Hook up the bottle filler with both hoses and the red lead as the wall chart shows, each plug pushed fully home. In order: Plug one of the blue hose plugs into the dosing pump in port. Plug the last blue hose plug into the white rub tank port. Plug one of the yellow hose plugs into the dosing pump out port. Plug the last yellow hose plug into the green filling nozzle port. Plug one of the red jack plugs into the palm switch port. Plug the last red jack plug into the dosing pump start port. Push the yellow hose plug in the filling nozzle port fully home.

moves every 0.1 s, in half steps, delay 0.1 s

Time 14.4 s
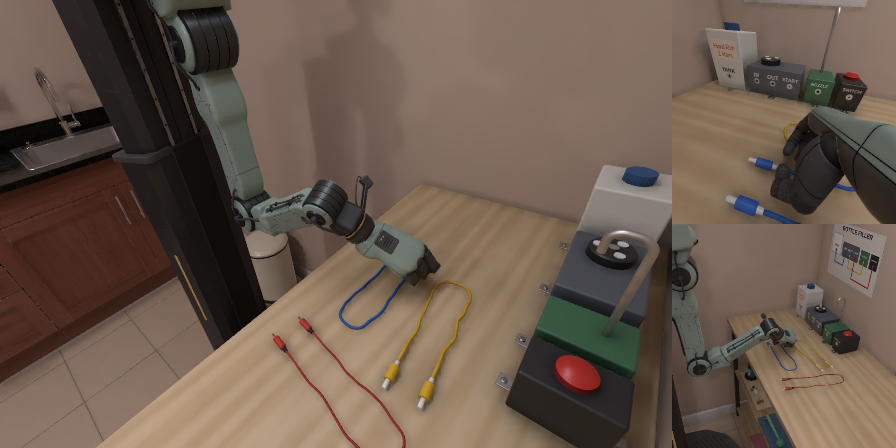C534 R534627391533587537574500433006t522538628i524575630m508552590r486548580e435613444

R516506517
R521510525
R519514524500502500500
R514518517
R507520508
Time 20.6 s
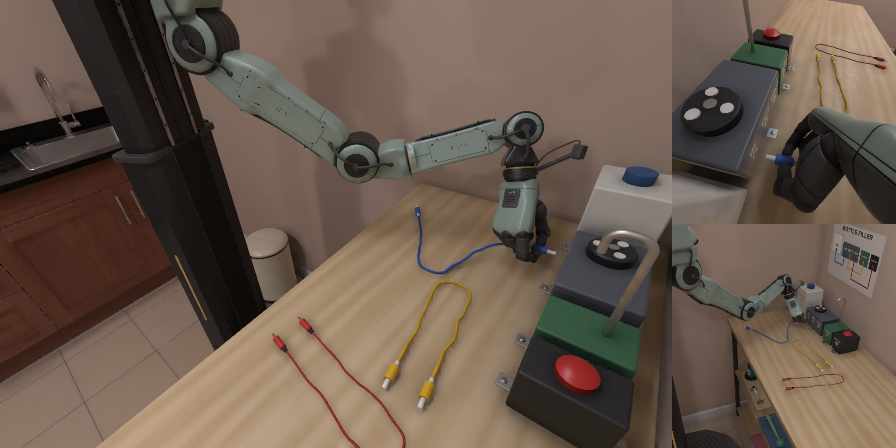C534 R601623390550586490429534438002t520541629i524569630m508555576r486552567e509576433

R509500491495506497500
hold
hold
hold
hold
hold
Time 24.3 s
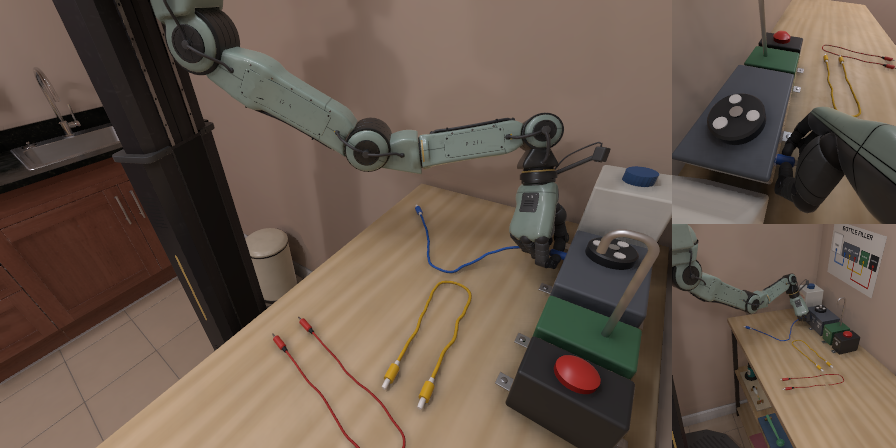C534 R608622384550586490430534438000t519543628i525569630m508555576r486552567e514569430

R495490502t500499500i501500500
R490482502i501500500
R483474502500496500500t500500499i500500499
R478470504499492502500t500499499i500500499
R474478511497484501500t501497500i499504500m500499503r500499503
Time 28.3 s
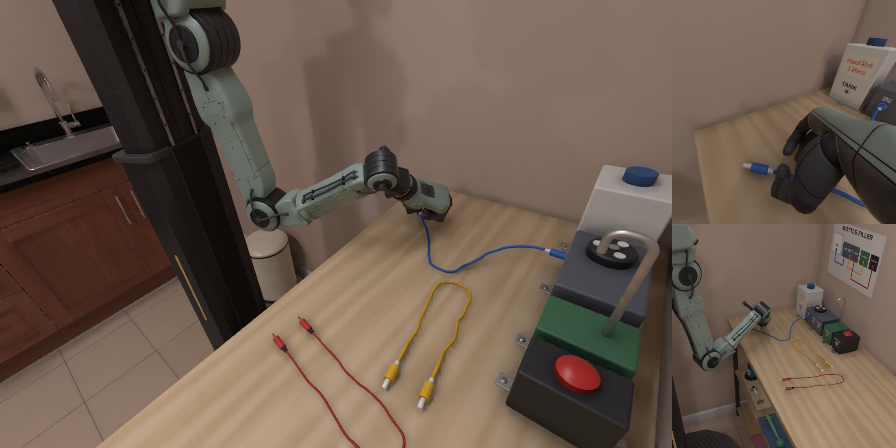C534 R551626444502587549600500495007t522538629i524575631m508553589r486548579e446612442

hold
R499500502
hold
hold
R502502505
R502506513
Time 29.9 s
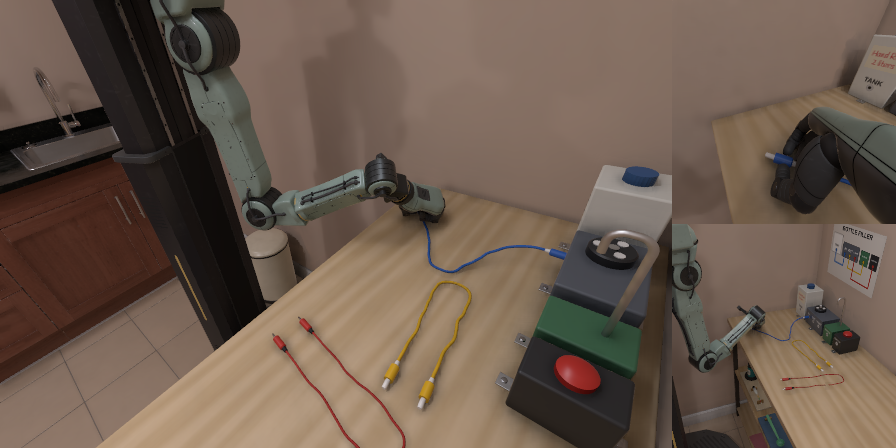C534 R551633453501587550600500498007t522538629i524575631m508553589r486548579e442613444

Rr500500501
R500504500
hold
Rt500502501i500497500
R500504500502502501500t500504501i500495500
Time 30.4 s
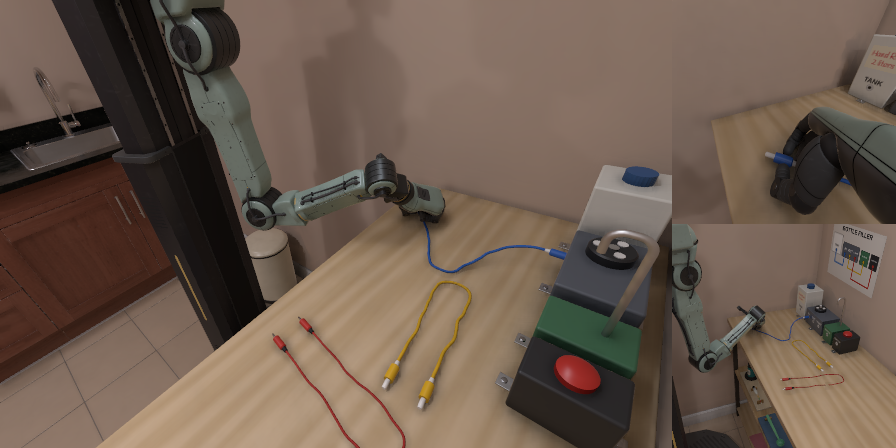C534 R551633453501587549600500498007t522538628i524575631m508553589r486548580e442613444

hold
R500504500500500500500t499500500i500499500
Rt500505497i501493497m500500498r500500498
Rt501513493i503486492m500499496r500500496
Rt502519490i504482489
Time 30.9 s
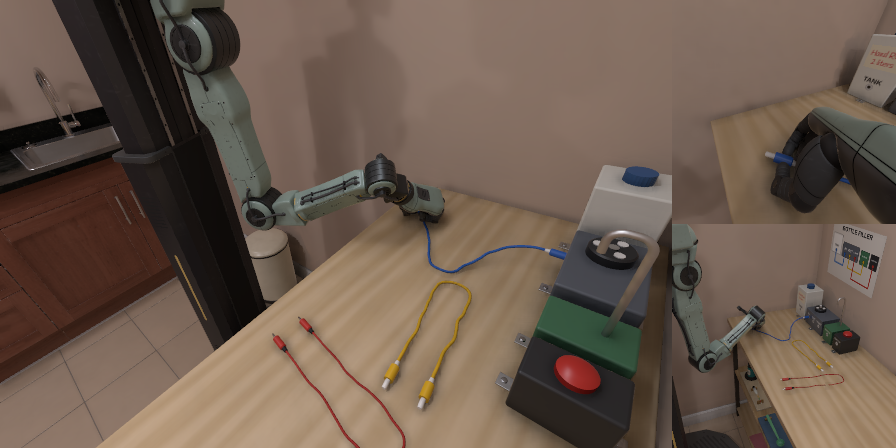C534 R551633453501587550600500497001t523541628i524570630m508552587r486549578e442613444

Ri504483490m500500496r500500496
R500498500m500500496r500500497
R500492500m500500496r500500497
R501482498500502500500t501516493i503484492m500500496r500501497
R504472497500504500500t501512495i502488494m500500496r500501497
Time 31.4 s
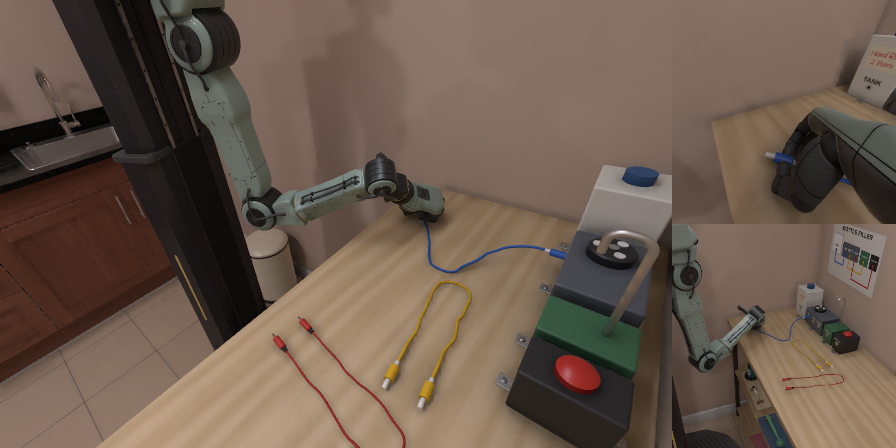C534 R551631453501587550600500497000t522542627i525570630m508552581r486549573e442613444

R509466496501510503500t501508497i501492496m500500496r500501497
R516466491500518504500t501507497i499492496m500500497r500501497
R524472485499526506500t502510496i502490495m500501498r500501497
R527478483500532509500t502512495i502488494r500501498
R530482482500534509500t502514493i503486492m500502499r500501499
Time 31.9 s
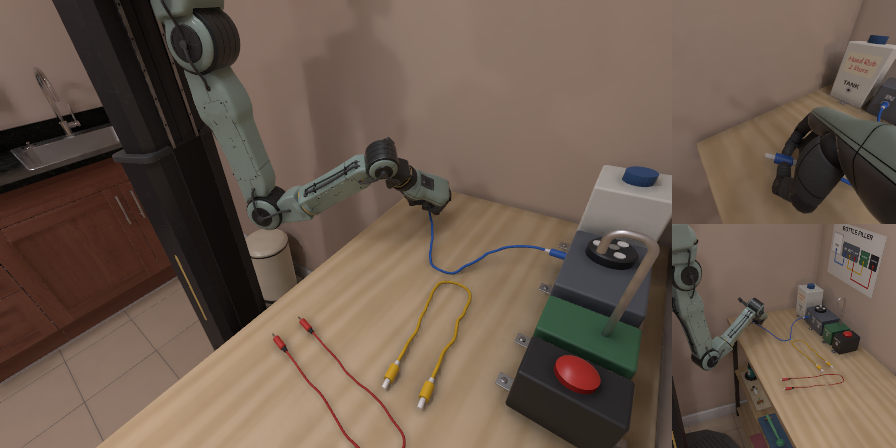C534 R556623449507587549597505477001t522541628i524570630m508553576r486551568e447612443

R533486481500534509500t502516492i503485491
R534486479502536510500t502517491i503483490
R534488479502536510500t503518491
R534490479502536510500
R533490481502536510500i503483490
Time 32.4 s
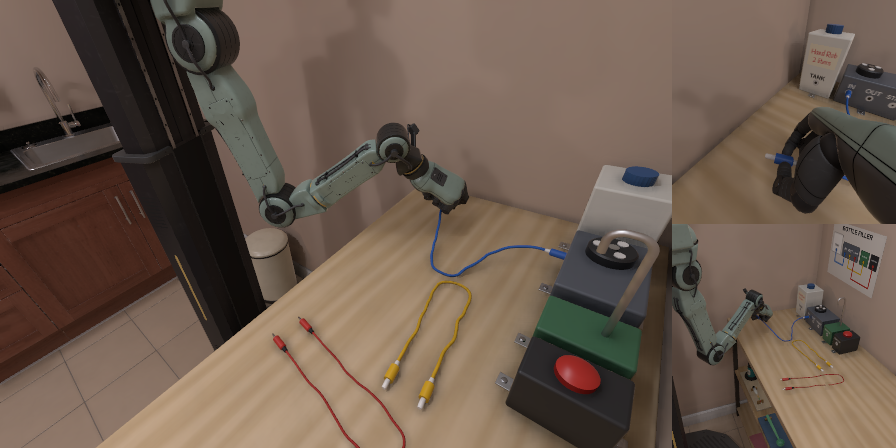C534 R566620444515587547583515446001t521542628i525570630m508554576r486551568e456610443

R534490479502534508500
R535492480502534508500
R534494479502536508500
R534494479505536507500
R535496480505534507500
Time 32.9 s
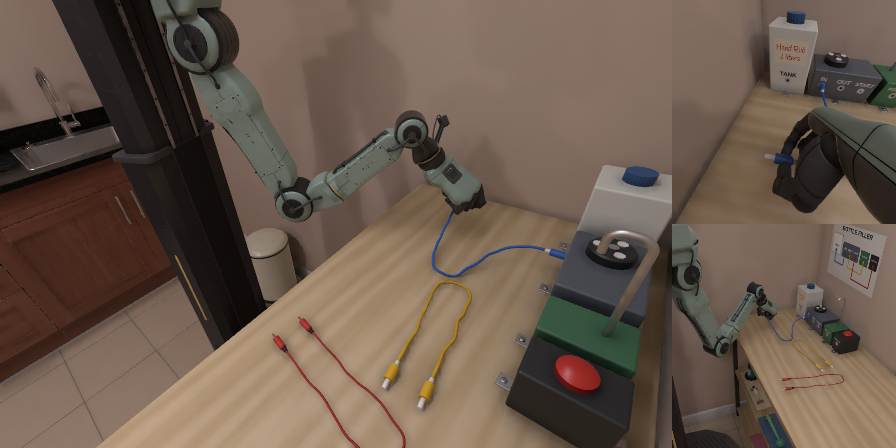C534 R576618438523587544558524422001t521542628i526569630m508554576r486551568e468607443

R535496480505534507500
R535498478506536506500
R535498478506536506500
R534498479506536506500
R535498480507536504500
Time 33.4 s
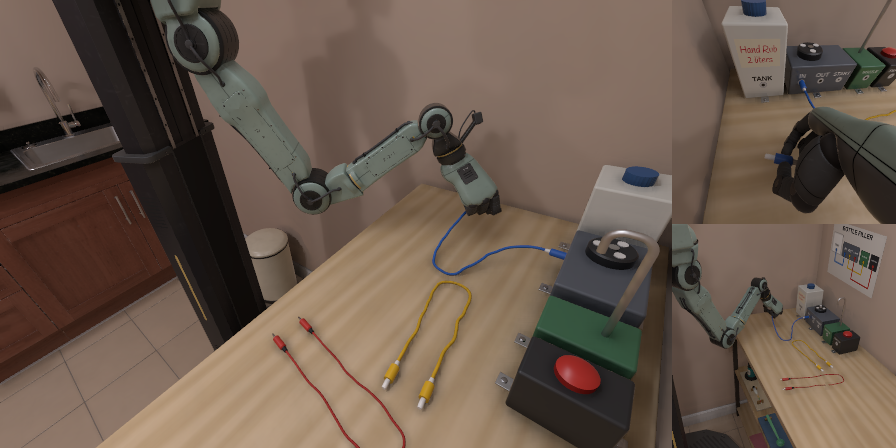C534 R585617433532586541530531410001t521542628i526569630m508554576r486551568e477602443

R535500480507536504500
R534502479507536504500
R534502479508534502500
R535502478510534503500
R535502478510536503500
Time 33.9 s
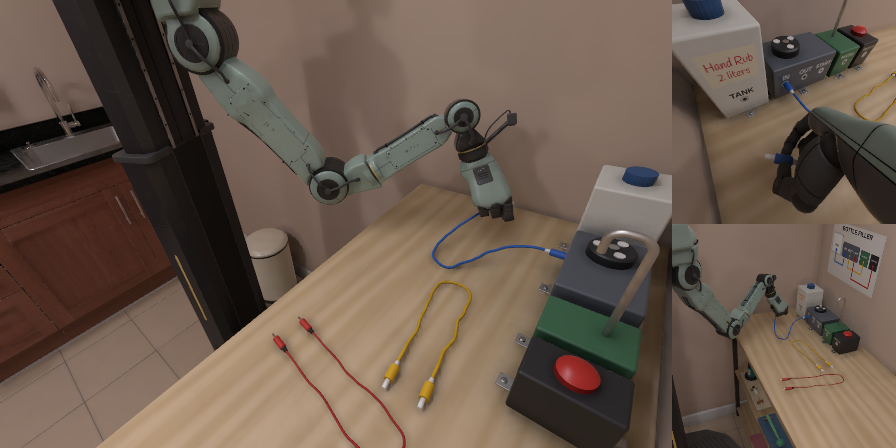C534 R597618426543584534494540409001t521542628i526569630m508554576r486551568e491594442

R534504479509536500500
R534506479507536499500
R532504479507536499500
R532504479510536498500
R534508479510534498500
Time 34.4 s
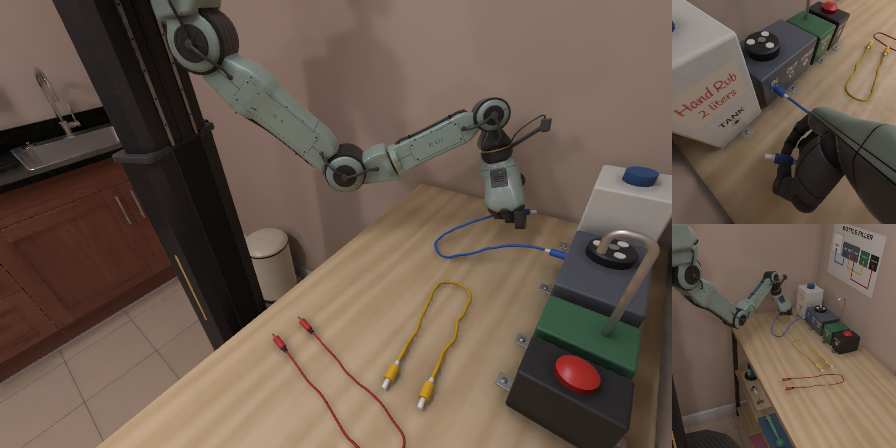C534 R607619420553581525464548420001t521542628i526569630m508554576r486551568e502585441

R534508479508534498500
R532508479507536495500
R531508480507534495500
R527508483506530497500
R521506486506524497500
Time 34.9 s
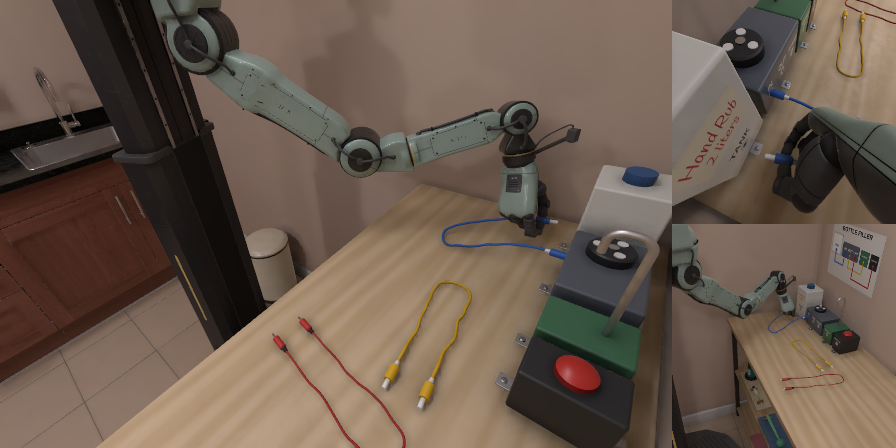C534 R615621414561578514444555438001t521542628i526569630m508554576r486551568e510576439

R512504490504516497500
R506502494t502516491i502484491
R504500497500502500500t502512494i501488494m500500499r500501499
Rt501508496i501492496
hold
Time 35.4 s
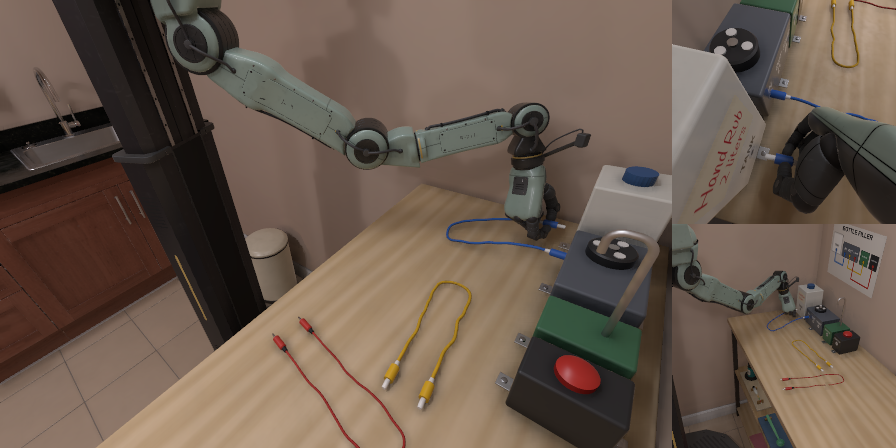C534 R618622412563577509439557445002t521541628i524570630m508554575r486552567e514571438

hold
hold
R499498502
Re500508500
Re501516498
Re503520499
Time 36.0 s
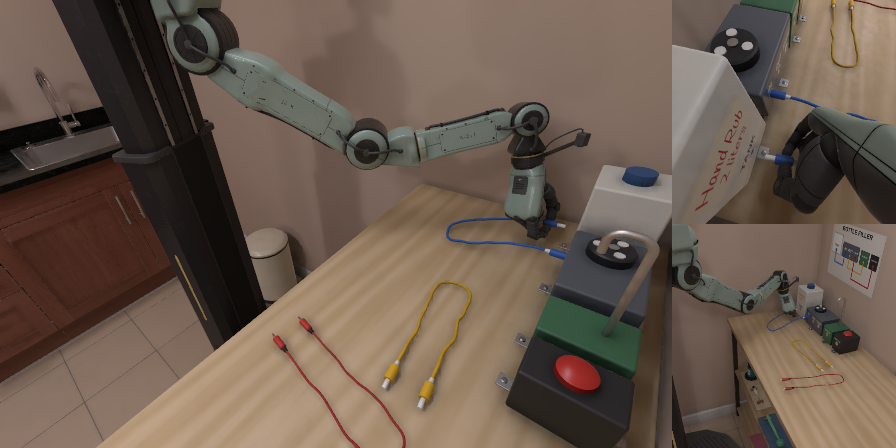C534 R618622413563577509439557445002t520541628i524570630m508554575r486552567e514573438

Re504522497
R500498500e505526498
Re505528498
Re505528498
Re508528498
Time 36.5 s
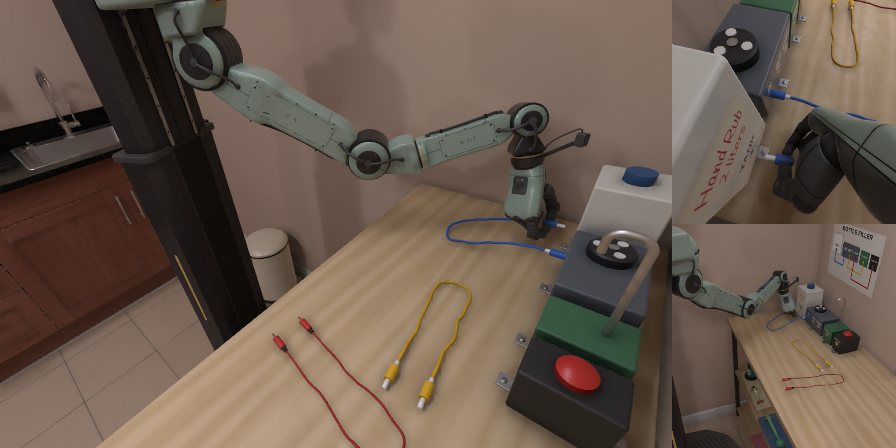C534 R618622413563577509439557445002t520541628i524570630m508554575r486552567e515580438

Re508528498
Re508528498
Re508524498
R501500498e507520499
Re505518498
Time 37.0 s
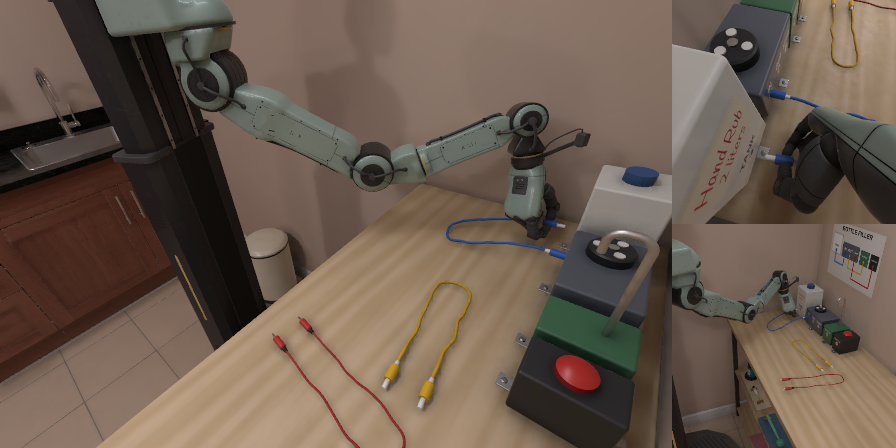C534 R618622412563577509439557445002t520541628i524570630m508554575r486552567e517588438

R500502500e505514498
Re503510499
hold
hold
hold
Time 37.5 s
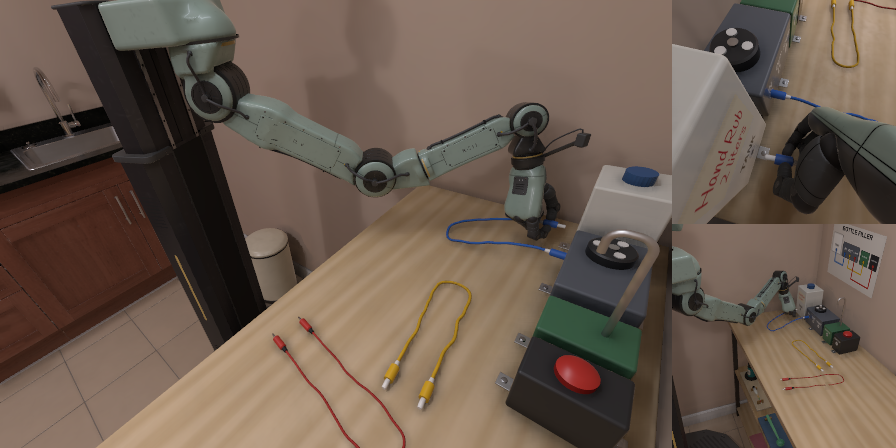C534 R618622412563577509439557445002t520541628i524570630m508554575r486552567e518590438

Rt501508497m500500501
hold
hold
R502502496499502497500
R506502492t503509496
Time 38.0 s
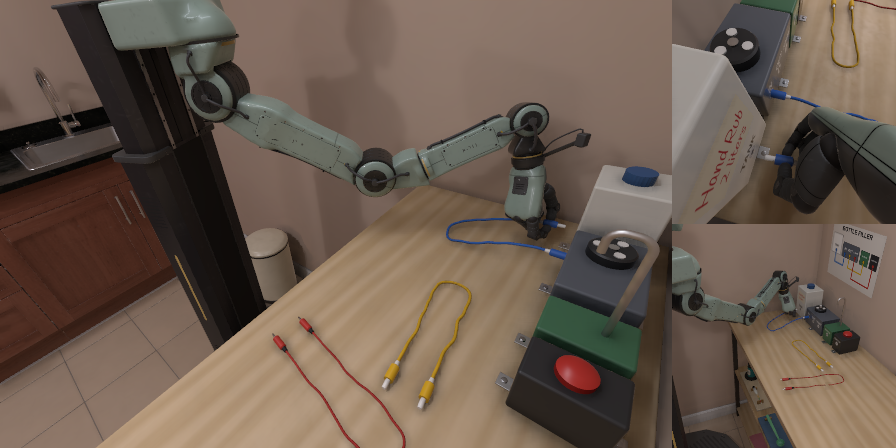C534 R618622412564577509439557445002t520541628i524570630m508554576r486552567e518590438

R511502488497502496500
R515504485496502495500
R514502487496502498500
R509500491498502499500
R508498493
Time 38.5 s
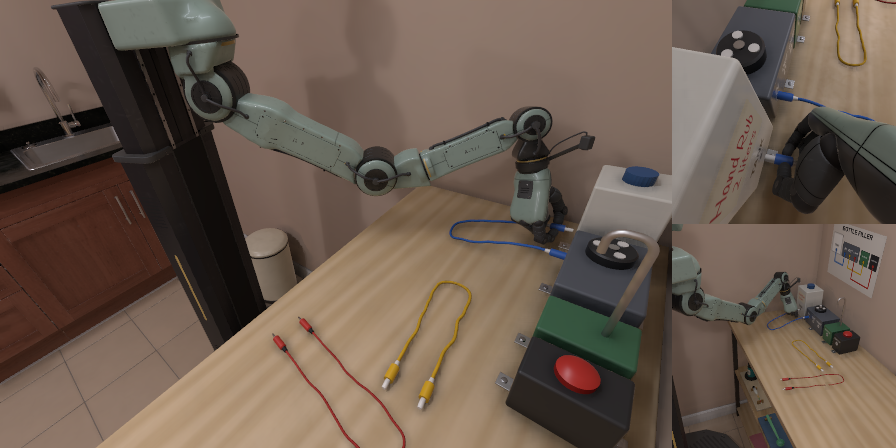C534 R622623409566575506439557445002t521541628i524570630m508554576r486552567e519588437

R508500493
R508500493
R506500494
hold
Rt503511496i502490495r500499501
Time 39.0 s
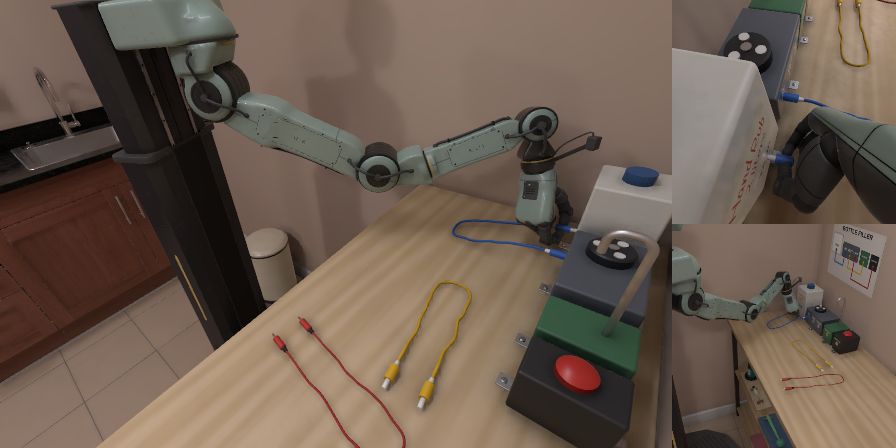C534 R623623408566575505439557445002t521541628i524570630m508554576r486552567e520586436

Rt503513495i502488494
Rt504515494i503486493
Rt504517492i503484491
R505500496t504519490i503482489
R511498492t504519490
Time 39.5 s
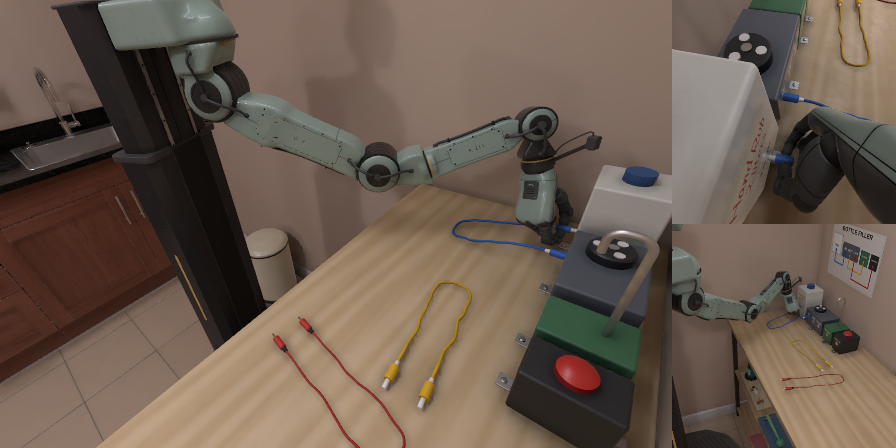C534 R623623408566575505439557445001t521542628i527570630m508554576r486551568e520586436

R515496490i499482490
R516498488
R518498487
R517500486
R519500485
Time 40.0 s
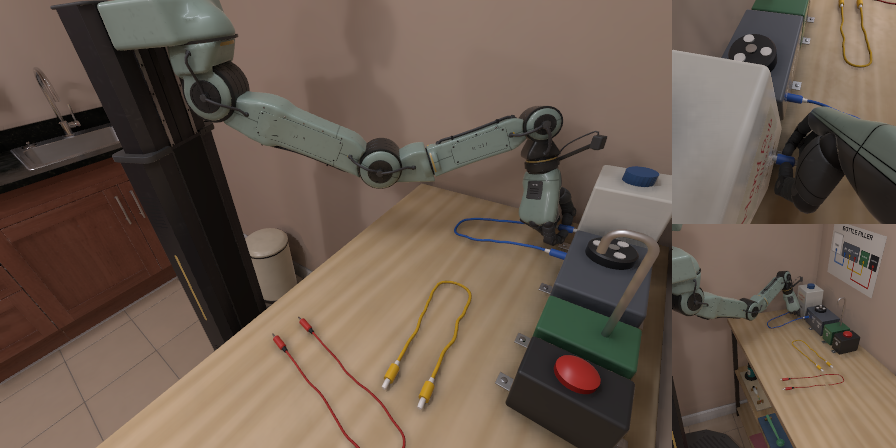C534 R625622406566575505439557445000t519542628i524569630m508554576r486551568e522582435

R518502487
R513500489
hold
hold
R504502497
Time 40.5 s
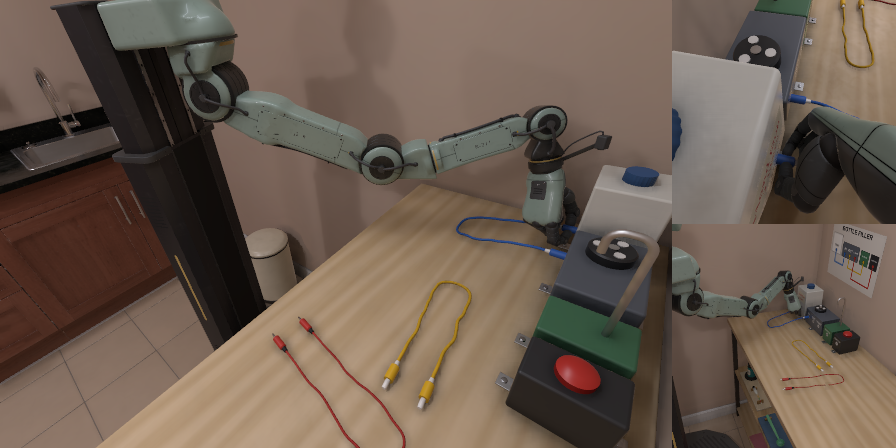C534 R626622406566575505439557445000t519542627i524570630m508554576r486551568e522581435

R494502506
R494502506
Rt504517491i504483491
Rt504518490i504483490
R498502504t504519490i504482490
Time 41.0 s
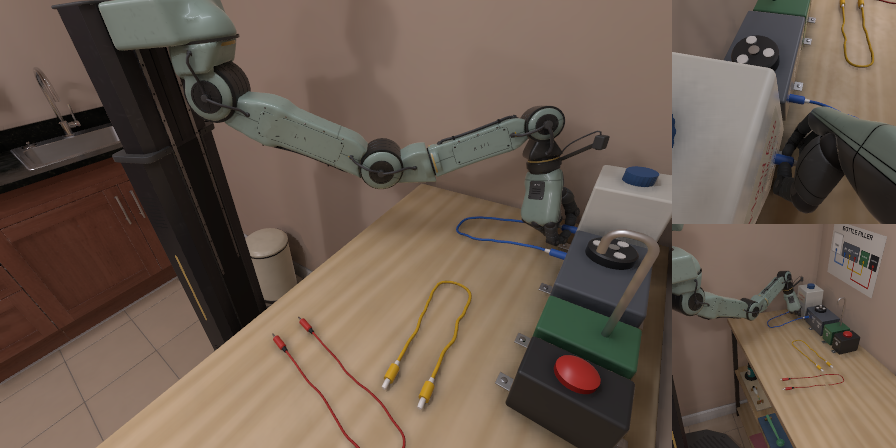C534 R625622406566575505439557445001t521542628i524569630m508554576r486551568e521583435

Rt503515493i503486493
R498500504t501505498i501495498
R496498503t500499500i499500500
R493492501i499500500
R486484497t500500499i500500499
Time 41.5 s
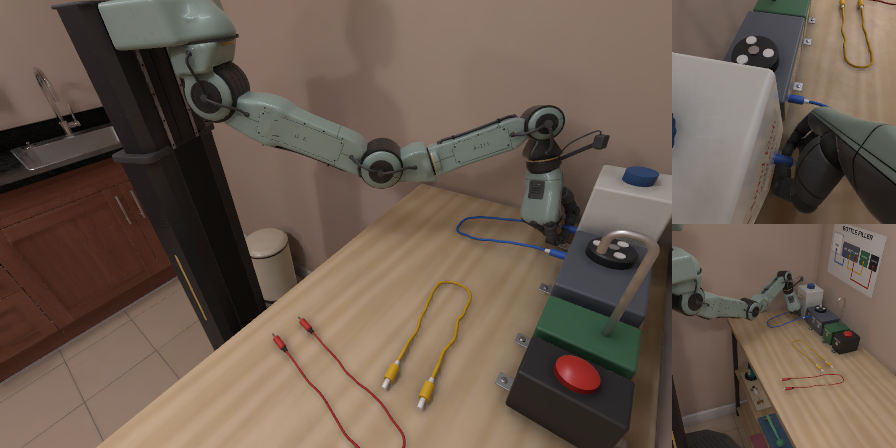C534 R625622406566575505439557445004t521540629i524571631m508554576r486551568e521583435

R480474491501496503500t500500499i500500499
R477470488500492504500t500497500i500503499
R480474487501484507500i499505500m500499506r500498505
R484480487502478513500t501498500m500499507r500499506
R488482484503472515500t501500500m500500507r500499506
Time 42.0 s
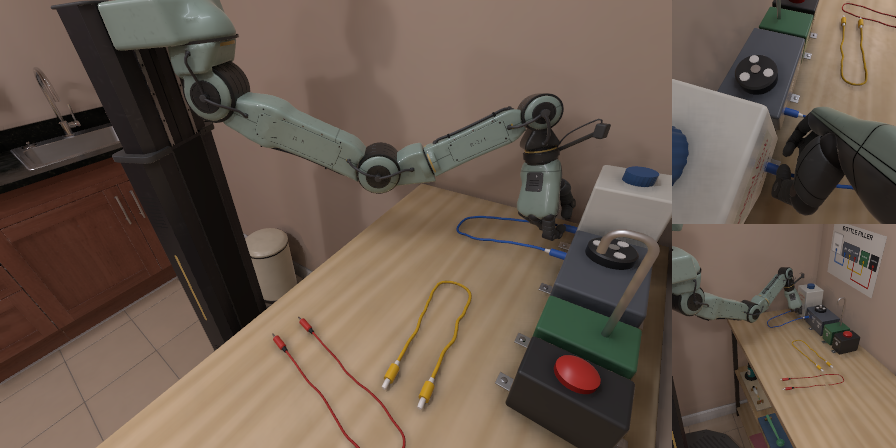C534 R619615404560579513443554438007t521538628i524575630m508553581r486550572e520584432

R491482484503468515500m499500507r500499506
R491482484502468517500m499499506r500499505
R490484485501468519500r500499504
R491484486501468519500m500500502
R491484486501468519500
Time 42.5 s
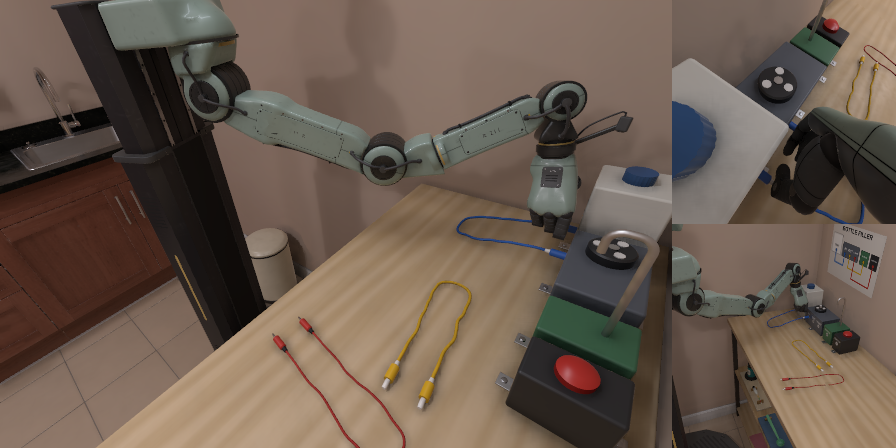C534 R616611400539587531456547424007t522538628i524575630m508552588r486548579e524575427

R489484487499468518500m500500501
R489482487498468517500
R490482485498468517500
R490484485497468519500
R489484487497470519500
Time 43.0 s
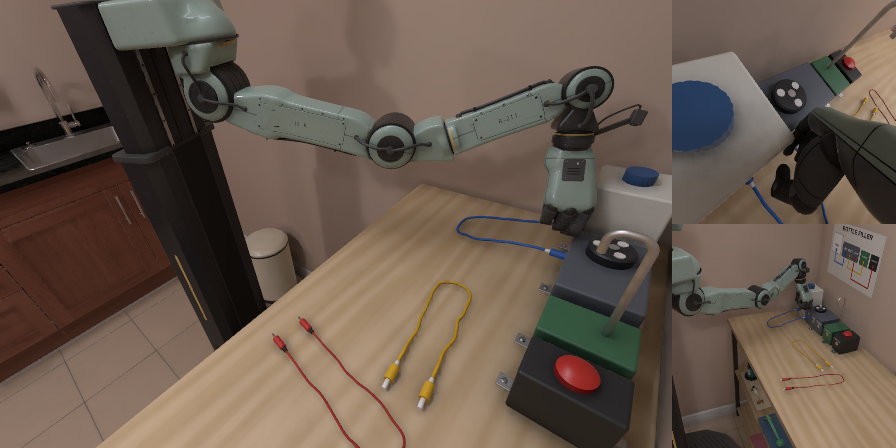C534 R611606396512592538474540412007t522538628i524575630m508552589r486548579e527563423

R488484489495470518500
R489484487492468519500
R488484489492468519500
R486484488492470519500
R486486488491470518500
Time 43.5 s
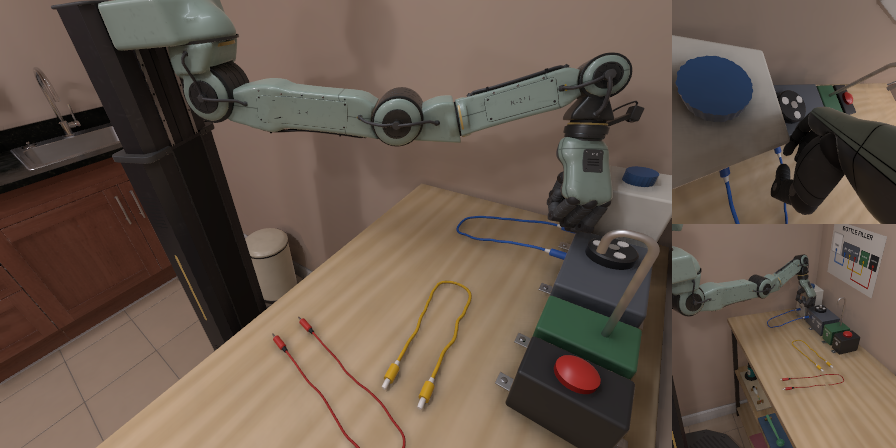C534 R607602393485594532496531405007t522538628i524575630m508552589r486548579e530551424

R486484488491470518500
R483484489489470517500
R482486488489470517500
R479490489488470518500
R479486489486470517500
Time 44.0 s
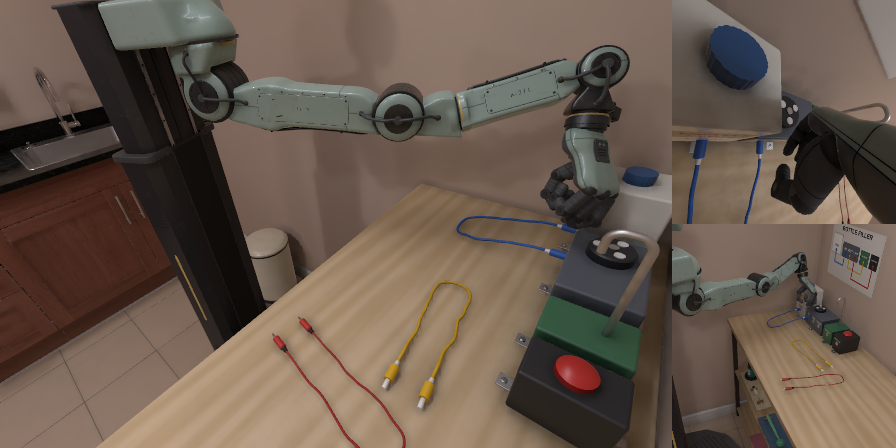C534 R601598388462592514520523405007t522538628i524575630m508552589r486548579e530553426

R476488489485470515500
R474488489485470515500
R471490487484470517500
R469492486483470516500
R468494487481470515500
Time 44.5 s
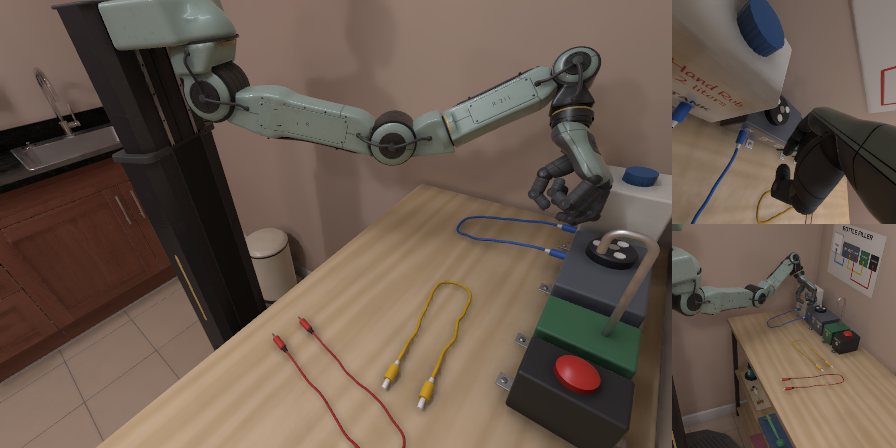C534 R593594383450585487544513411007t522538628i524575630m508552589r486548579e526570430

R464496487479470514500
R460498485480472512500
R457508486480472512500
R457518491478472511500
R462534500478472511500
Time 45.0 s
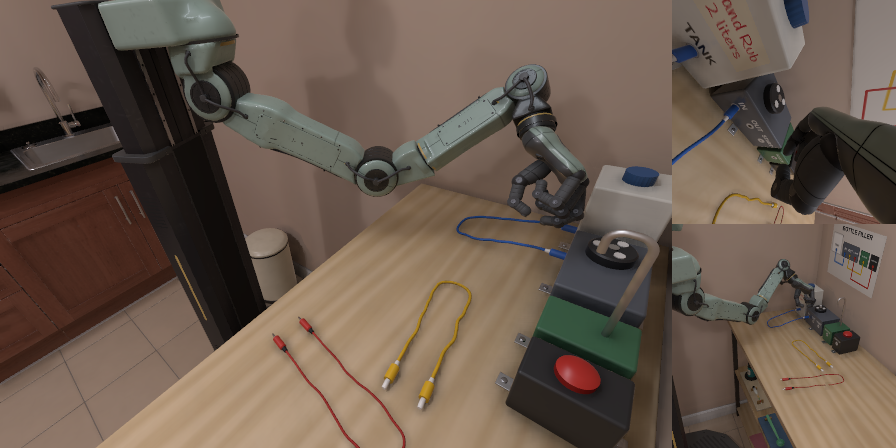C534 R582595378449575457567503426007t522538628i524575630m508552589r486548579e516592435

R468546510479474509500
R479552514483480507500
R490548515486486504500
R497536514492492502500
R502522510497496501500
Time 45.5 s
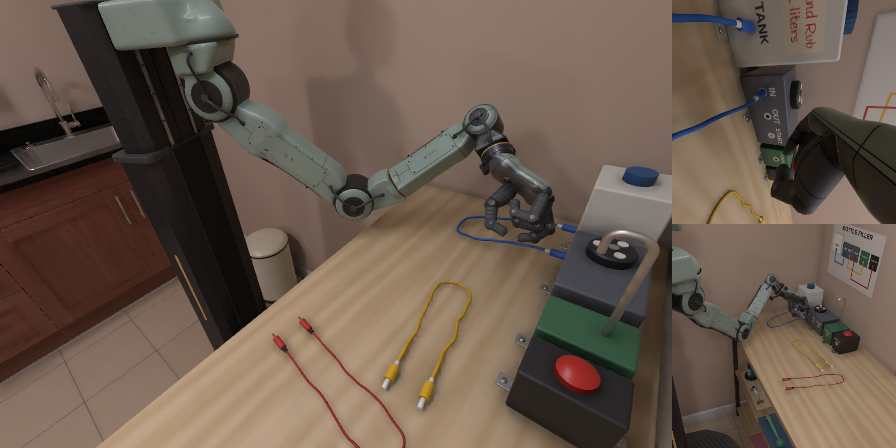C534 R577606381455564438579497439007t522538628i524575630m508552589r486548579e503609440

hold
hold
R500500500500500500500
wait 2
R500494500
R500486500e500488500
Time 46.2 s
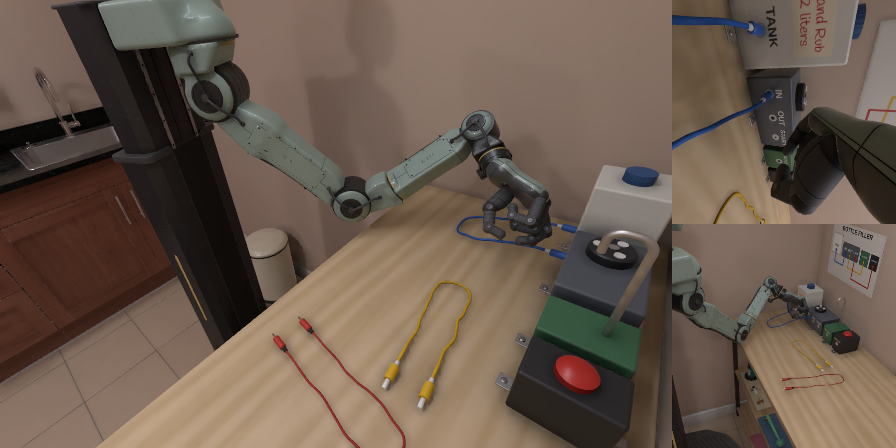C534 R578607382455564438579497439007t522538628i524575630m508552589r486548579e502609441

R500478500e500476500
R500470500e500468500
R500464500e500464500
R500454500e502460501
R500450500e503458499
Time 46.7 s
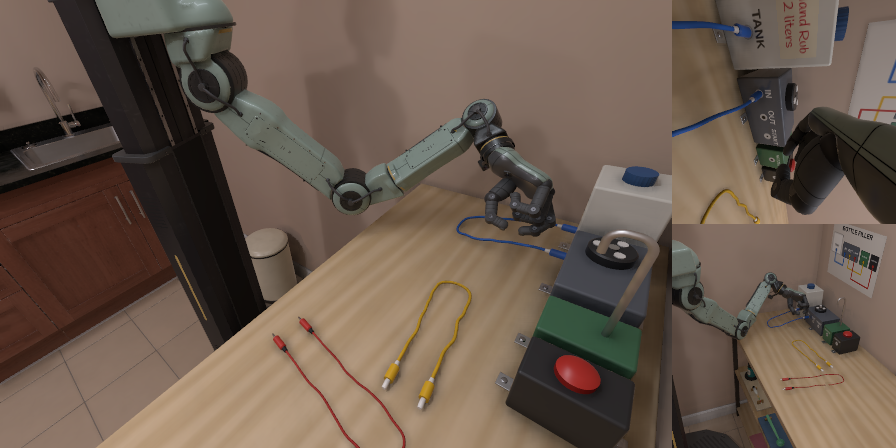C534 R578599382455564438579497439007t522538628i524575630m508552589r486548579e503600441

R500456500e502460501
R500462500e500462500
R500464500e500462500
R500462500e500462500
R498462499e500462500
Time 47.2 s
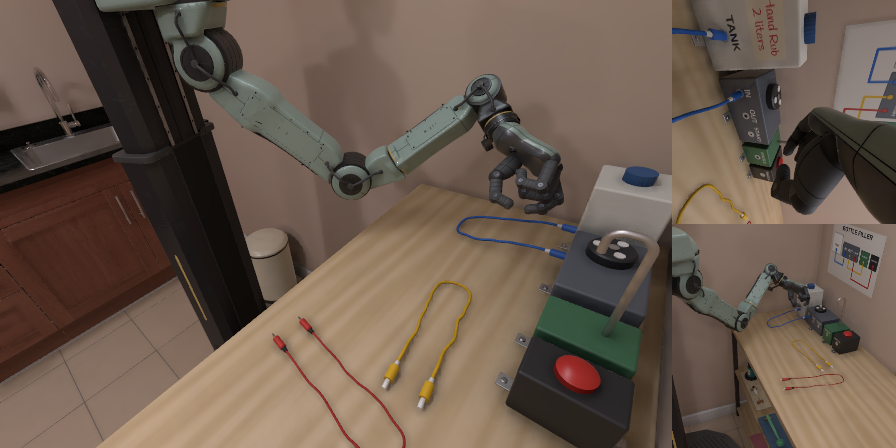C534 R578587382455564438579497439007t522538628i524575630m508552589r486548579e503589441

R498464499e497462501
R500462500e499460502
R500458500e502458501
R500458500e500460500
R500458500e500460500
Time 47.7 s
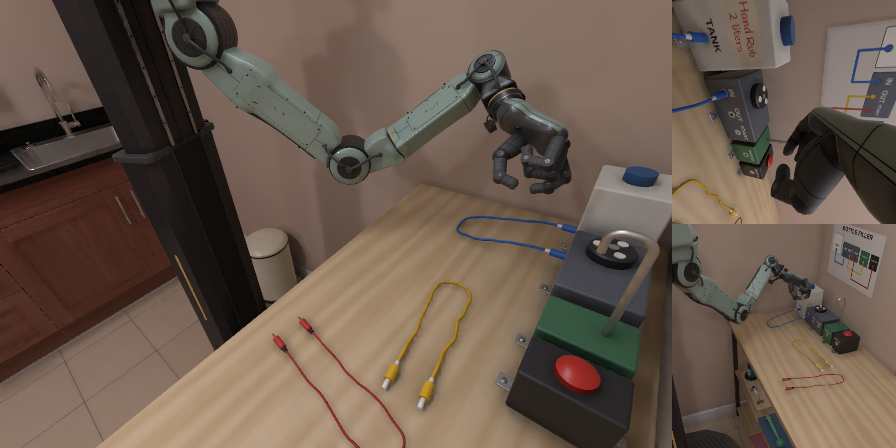C534 R578576381455564438579497439007t522538628i524575630m508552589r486548579e503578441

R500460500e500460500
R500460500e500460500
R500462500e500460500
R500460500e500460500
R500460500e500460500
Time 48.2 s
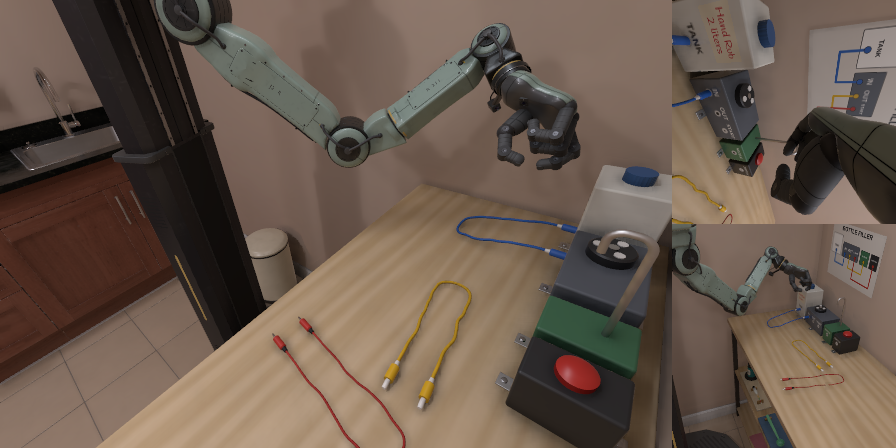C534 R578566381455564438579497439007t522538628i524575630m508552589r486548579e503569441

R499460502e500460500
R499460502e500460500
R500462500e500460500
R500460500e500460500
R500460500e500460500
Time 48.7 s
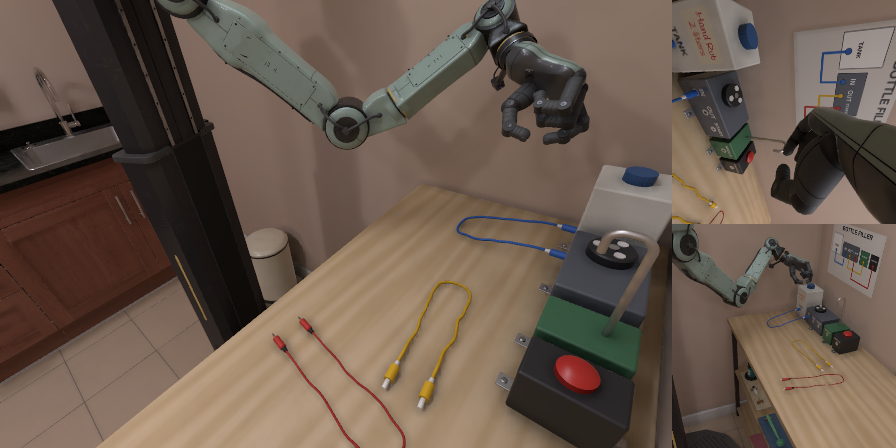C534 R578554382455564438579497439007t522538628i524575630m508552589r486548579e503555441

R500458500e500460500
R500462500e500460500
R500466500e497462501
R500472500e496464500
R500480500e497474501
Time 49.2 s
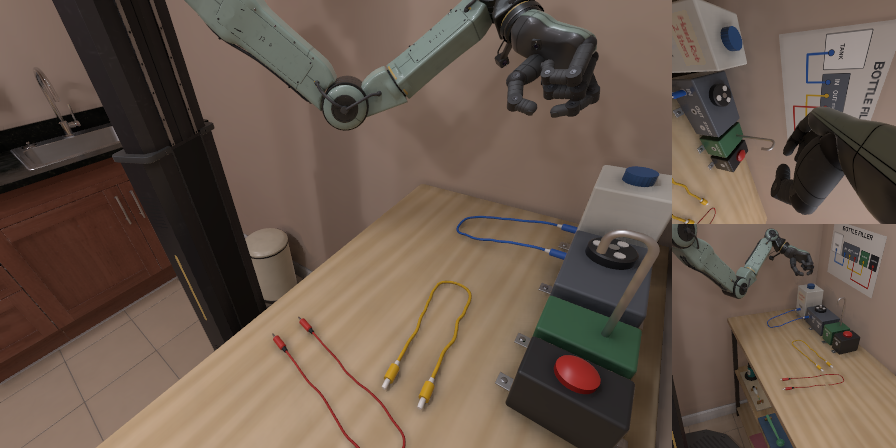C534 R578543382455564438579497439007t522538628i524575630m508552589r486548579e503545441

R498488499e500488500
hold
hold
hold
hold
R495508493
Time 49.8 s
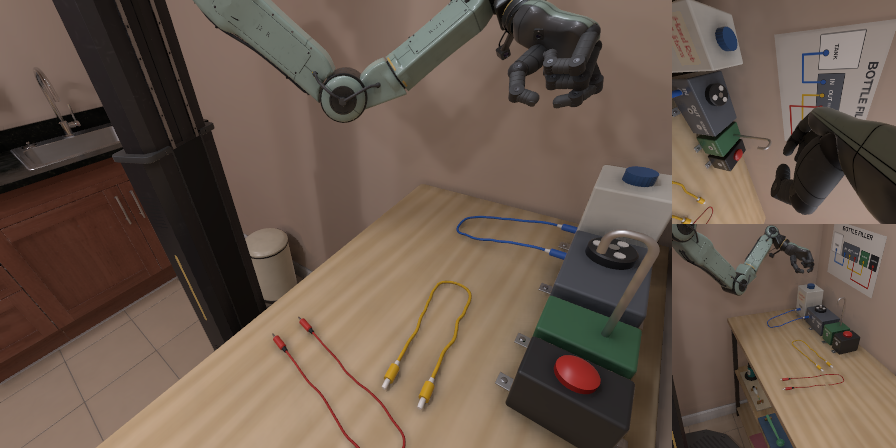C534 R578541382455564438579497439007t522538628i524575630m508552589r486548579e502543441

R486518483
R473534470
R462550457
R453562448
R447568442
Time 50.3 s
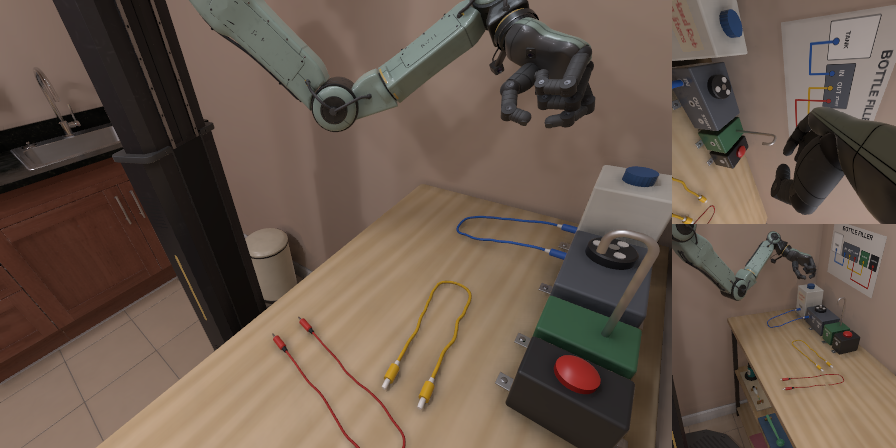C534 R572549375455564438579497439007t522538628i524575630m508552589r486548579e496548438

R448572440500498500500
R450574441
R447574442
R447574442
R449574443498498499500
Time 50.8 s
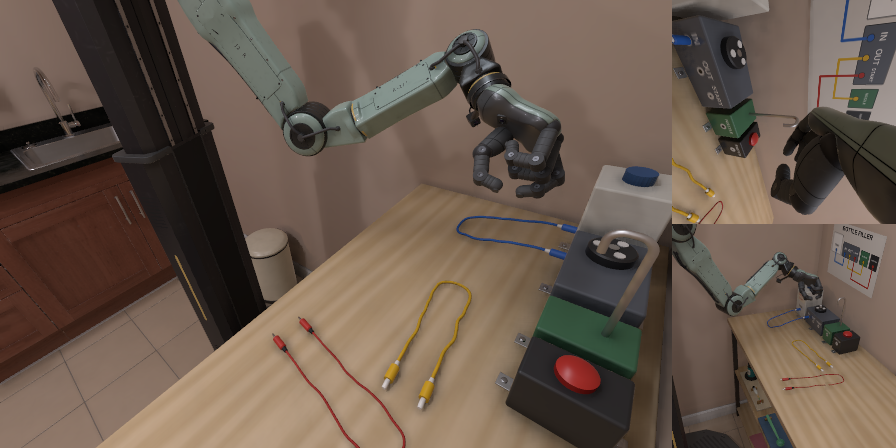C534 R556571357455564438580497440007t522538628i524575630m508552589r486548579e477560432

R449576443
R451576444
R451576444
R451576447
R451578447500498500500
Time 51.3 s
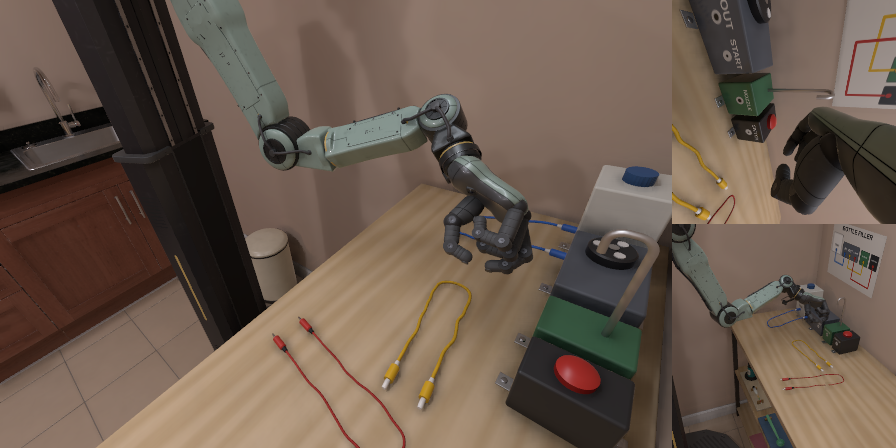C534 R543592341456564437580497440007t522538628i524575630m508552589r486548579e465565430

R451578447
R454580446
R457578450498498499500
R460574456
R469564465
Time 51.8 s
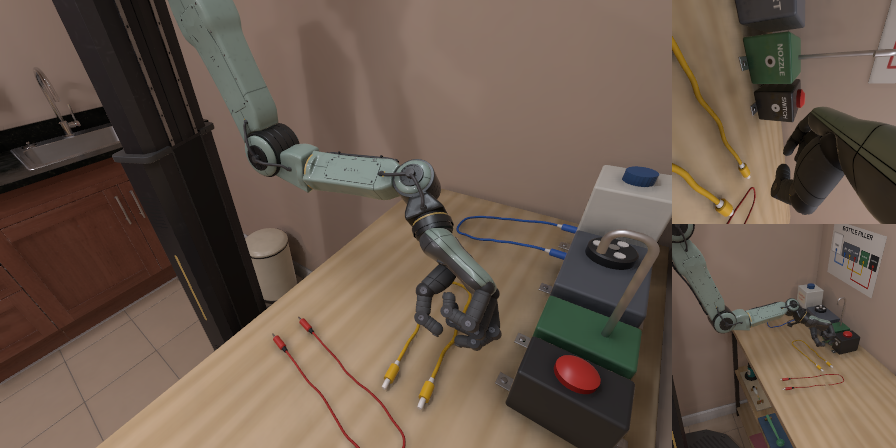C534 R530614326456564437581497441007t522538628i524575630m508552589r486548579e459566427

R477550472
R484530483
R493516492
R497506496
hold
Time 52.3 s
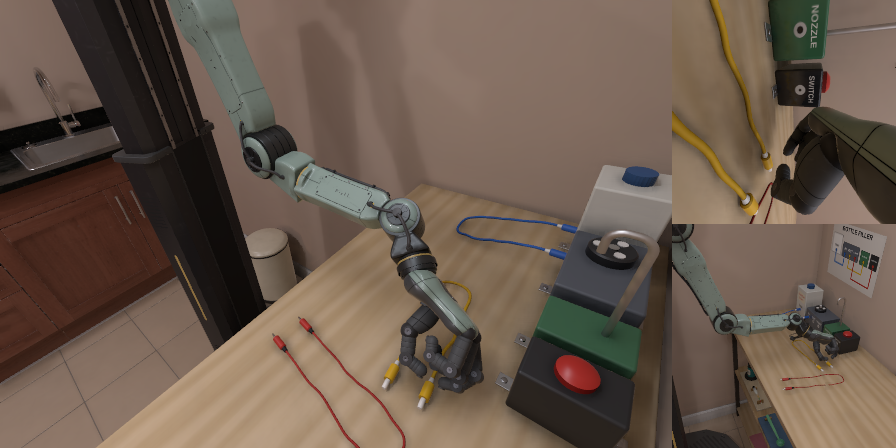C534 R525624320456564436581496441007t522538628i524575630m508552589r486548579e458566425

hold
hold
hold
R500506500500496500500
R500512500
R498520499500496500500
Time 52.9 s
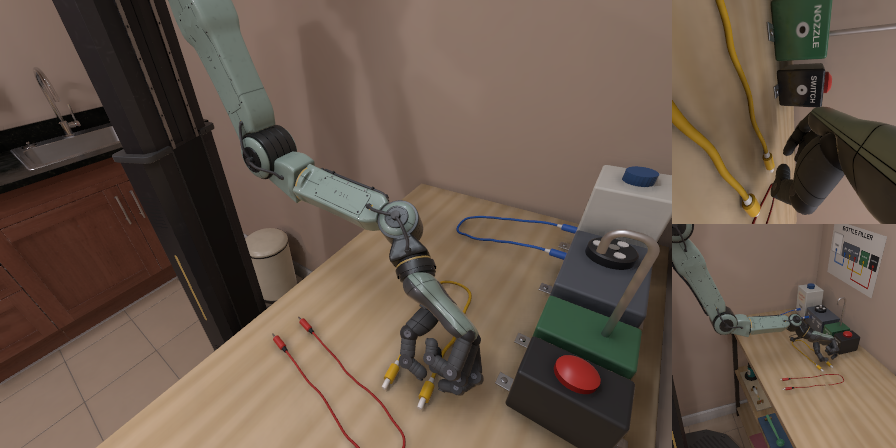C534 R525625320458564436582496443007t522538628i524575630m508552589r486548579e458566425

R500522500500494500500
R500522500
R500520500
R500514500
R500508500
